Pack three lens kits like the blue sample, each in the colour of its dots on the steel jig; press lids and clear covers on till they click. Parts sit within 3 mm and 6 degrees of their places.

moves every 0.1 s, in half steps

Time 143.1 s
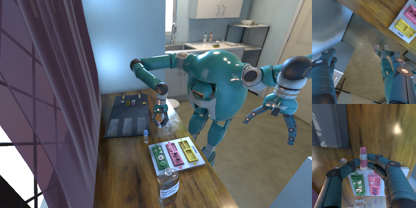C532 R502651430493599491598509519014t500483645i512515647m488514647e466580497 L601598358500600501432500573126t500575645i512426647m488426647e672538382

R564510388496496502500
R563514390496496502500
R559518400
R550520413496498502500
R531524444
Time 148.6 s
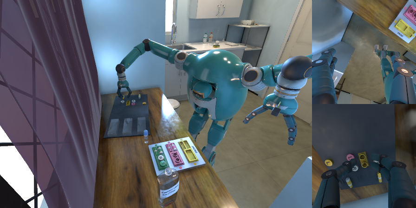C532 R430648523502600500400502507033t500474646i512524647m488524646e480558568 L601598358500600501432499573126t500575645i512426647m488426647e672538382

R441520581500444503500
R454524564500454503500
R474526536500472503500
R489524512501488501500
R499516501
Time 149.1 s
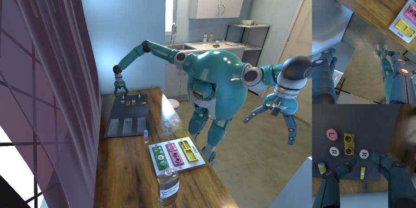C532 R422655535501600500402501478033t500474646i512524647m488524646e479561567 L601598358500600501432499573126t500575645i512426647m488426647e672538382

R500508500
hold
hold
hold
R500510500500512500500
R500522500500524500500
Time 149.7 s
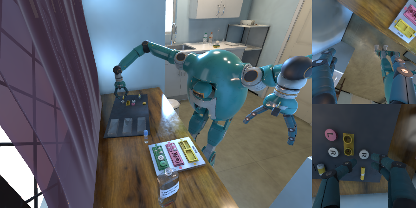C532 R422656535501600500402501482033t500474646i512524647m488524646e479562567 L601598358500600501432499573126t500575645i512426647m488426647e672538382

R500532500500522500500
R499536499500514500500e491508486
R500536500500508500500
R499530499
R501522501
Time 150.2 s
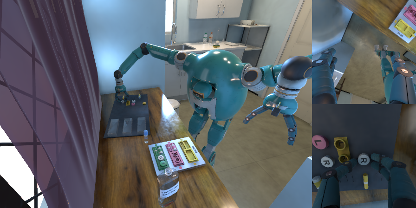C532 R421665535501600501400501495033t500474646i512524647m488524646e476565564 L601598358500600501432499573126t500575645i512426647m488426647e672538382

R500512500t500504500i500496500m500496500
Rt500505500i500495500m500495500
hold
Rt500506500i500495500m500495500
Rt500506499i500495500m500495500
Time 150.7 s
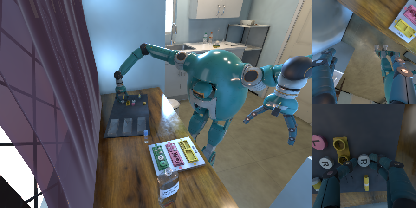C532 R422666535501600501400501495026t500476646i512519647m488519646e476565564 L601598358500600501432499573126t500575645i512426647m488426647e672538382

Rt500507499i500495500m500495500
Rt500502499i500499500m500499500
Rt500506498i500498499m500498499
Rt500510497i500495498m500495498
Rt500513496i500494498m500494498
R499500499
R499480499i500494498m500494498
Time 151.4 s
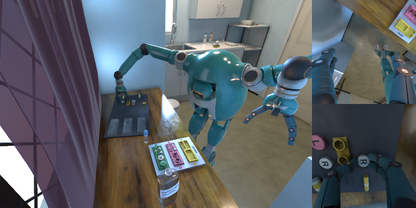C532 R422666535501600501400501494022t500478645i512517646m488517646e476565564 L601598358500600501432499573126t500575645i512426647m488426647e672538382

R500456497
R510436485499498501500t500510497m500493498
R525432466497498500500
R542440438496498499500
R559454416496496499500
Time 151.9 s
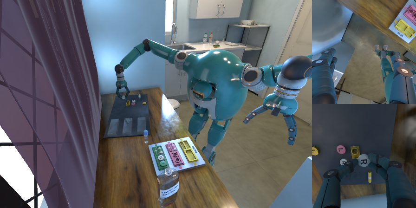C532 R427651527500600499400500493022t500478645i512517646m488517647e480559568 L601598358500600501432499573126t500575645i512426647m488426647e672538382

R566466404496496499500
R569472401494496498500
R569478401494496498500
R570482399494496498500
R569486398493496499500
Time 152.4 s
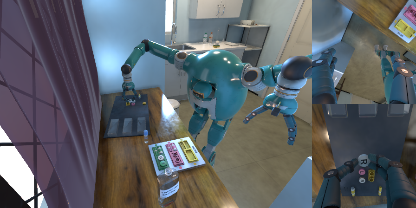C532 R447643497501600493401500489022t500478645i512517646m488517647e478559565 L601598358500600501432499573126t500575645i512426647m488426647e672538382

R569490398e471512458
R569492398494498498500e467512447
R569492398493496499500 Le501506496
R570494399493496499500
R570496399494496498500
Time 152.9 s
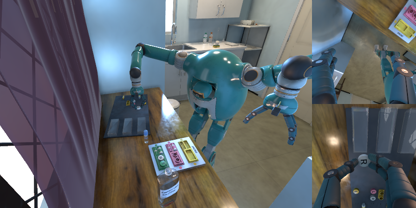C532 R466641468501599488401499486022t500478645i512517646m488517647e469563550 L601598358500600501432499573126t500575645i512426647m488426647e672539382

R569500398494496498500
R570500397493496499500
R570502399i500493497m500492497
R569502398496496499500e488520393
R569504398493496499500e496518393
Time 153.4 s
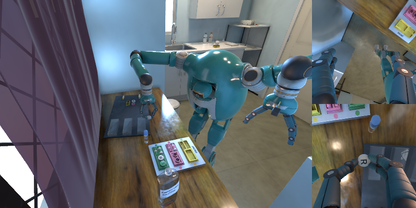C532 R485641439502599484402499483022t500478645i512517646m488517646e463570523 L601598358500600500432499573126t500575645i512426647m488426647e672539382

R569506398493496499500e505520392
R569510401494496498500e513524392
R570512399493498499500e522522394
R569516401493498499500
R568518400493496499500
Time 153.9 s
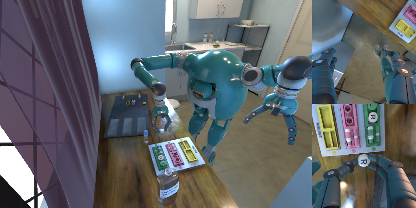C532 R505645411504598478402500480022t500478645i512517646m488517646e467576493 L601598358500600500432499573126t500575645i512426647m488426647e672539382

R568524400493496499500
R566532404493496499500
R557540417
R546546433496498499500
R526540462496498499500
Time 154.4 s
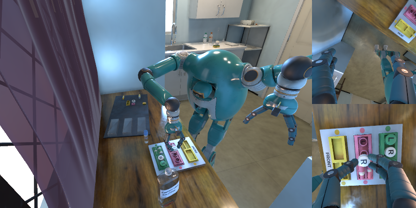C532 R520655389506597475403500477022t500478645i512517646m488517646e481585470 L601598357500600501432499573126t500575645i512426647m488426647e672539382

R509530487
R500518497
R499508499
hold
hold
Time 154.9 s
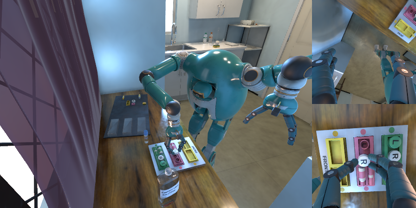C532 R521658388506596474403500477022t500478645i512517646m488517646e482588468 L601598358500600501432499573126t500575645i512426647m488426647e672539382

R499508501500504500500
R497514500501506501500
R500510497
R501504493503502503500
R502502491514502505500
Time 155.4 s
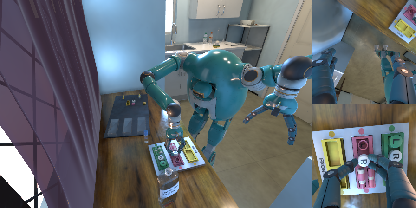C532 R520660387504597477402499480022t500478645i512517646m488517646e484589467 L601598358500600501432499573126t500575645i512426647m488426647e672539382

R504502490529500507500
R504502490535500509500
R504504493533500508500
R503504497522500506500
R501504499
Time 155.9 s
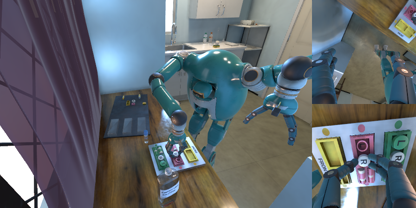C532 R521661386499600502402499480022t500478645i512517646m488517646e498587454 L601598357500600501432499573126t500575645i512426647m488426647e672539382

hold
hold
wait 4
R497502500t500507498i500495499m500494498
Rt500502499i500498499m500498499
Rt500499500i500501500m500501500
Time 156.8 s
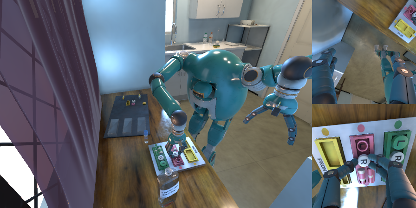C532 R521661386499600502402499480023t500478646i512517646m488517646e498587454 L601598358500600501432499573126t500575645i512426647m488426647e672539382

R500502500t500498500i500502500m500502500
Rt500497500i500503500m500503500
Ri500503500m500503500
hold
Rm500503500
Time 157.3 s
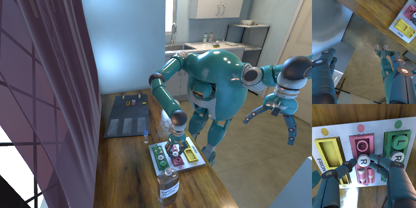C532 R521662386498600502402499480029t500474646i512520646m488520646e498587454 L601598358500600501432499573126t500575645i512426647m488426647e672539382

R500498500t500501500i500502500
R500488500499500499500
R499478499497500497500i500502501m500502501
R500480500
R500490500m500501500
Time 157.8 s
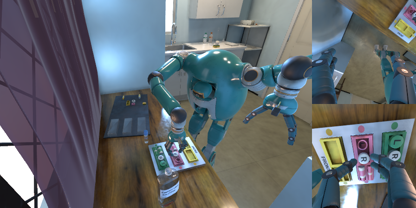C532 R521658386499600501402500480031t500475646i512523647m488523647e496586455 L601598358500600501432499573126t500575645i512426647m488426647e672539382

R500498500501500499500i500501500
hold
hold
R520500504
R536500508
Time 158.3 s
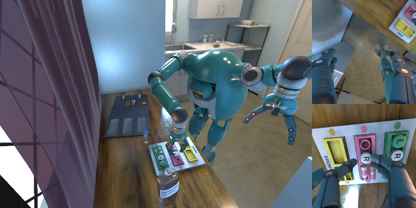C532 R523658387500600501402500480031t500475646i512523647m488523646e497586455 L601598358500600501432499573126t500575645i512426647m488426647e672539382

R529504507
R511508502
R503516500
R500520500
R501522501
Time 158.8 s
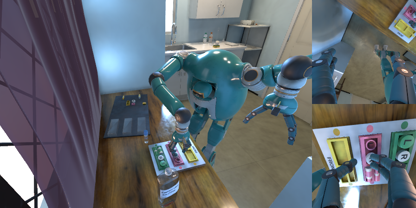C532 R526659387499600501402499480030t500475646i512522645m488522645e498586454 L601598358500600500432499573126t500575645i512426647m488426647e672539382

R501522501m500502501
R503508503i500502502m500502502
R501492501m500503503
R483490495i500503502
R466494494i500502501
